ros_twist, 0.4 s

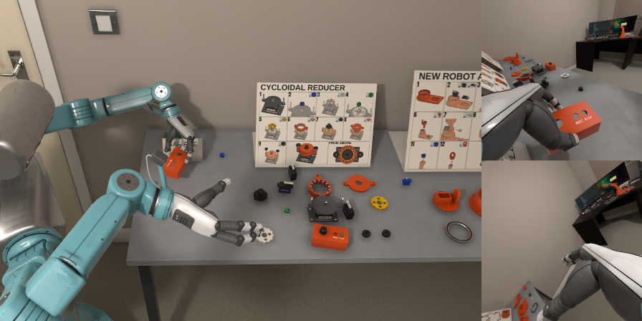R 487 -388 503, 97 8 -22, 4 -98 -20, 96, tips 15 -12 123, 21 106 124, 4 106 125. L 578 177 102, -42 -36 -83, -66 75 0, 34, tips 15 -13 125, 14 -79 125, 7 -44 63. Base. Camera 172 -897 1216, 37 61 -70, 87 -49 4

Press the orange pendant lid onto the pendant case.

right_twist: {linear: {x: 0.000, y: 0.000, z: 0.000}, angular: {x: 0.00, y: 0.00, z: 0.00}}
right_gripper: {position: 0.096}
right_thumb: {thumb_x: 0.000, thumb_y: 0.000, thumb_z: 0.000}
right_index: {index_x: 0.000, index_y: 0.000, index_z: 0.000}
right_middle: {middle_x: 0.000, middle_y: 0.000, middle_z: 0.000}
left_twist: {linear: {x: 0.017, y: 0.053, z: 0.111}, angular: {x: 0.01, y: 0.00, z: 0.69}}
left_gripper: {position: 0.019}
left_thumb: {thumb_x: 0.000, thumb_y: 0.000, thumb_z: 0.000}
left_index: {index_x: 0.000, index_y: 0.000, index_z: 0.000}
left_middle: {middle_x: 0.000, middle_y: 0.000, middle_z: 0.000}
cmd_vel: {linear: {x: 0.000, y: 0.000}, angular: {z: 0.000}}
